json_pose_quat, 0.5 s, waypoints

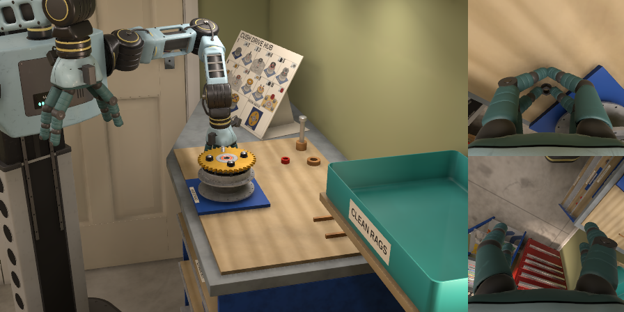R 560 -192 372, 0 0 -100, 0 100 0, 112, tips 19 -66 131, 19 66 131, -19 66 131, -19 -66 131. L 330 370 26, -1 6 -100, 99 16 0, 0, tips 19 8 129, 19 -4 127, -19 -13 131, -19 15 131. Base. Camera 1507 -717 785, -66 63 -41, 69 72 0
{"right": {"position": [0.560, -0.192, 0.372], "rotation": [0.001, 0.000, -1.000, 0.001], "gripper": 0.112, "thumb": [0.019, -0.066, 0.131], "index": [0.019, 0.066, 0.131], "middle": [-0.019, 0.066, 0.131], "ring": [-0.019, -0.066, 0.131]}, "left": {"position": [0.330, 0.370, 0.026], "rotation": [0.026, -0.648, -0.761, -0.021], "gripper": 0.000, "thumb": [0.019, 0.008, 0.129], "index": [0.019, -0.004, 0.127], "middle": [-0.019, -0.013, 0.131], "ring": [-0.019, 0.015, 0.131]}, "base": [0.000, 0.000, 0.000]}

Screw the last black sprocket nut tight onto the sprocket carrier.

{"right": {"position": [0.561, -0.192, 0.372], "rotation": [0.001, 0.000, -1.000, 0.002]}, "left": {"position": [0.330, 0.370, 0.042], "rotation": [0.027, -0.647, -0.762, -0.021], "thumb": [0.019, 0.007, 0.127], "index": [0.019, -0.001, 0.126], "middle": [-0.019, -0.002, 0.126], "ring": [-0.019, 0.002, 0.126]}}
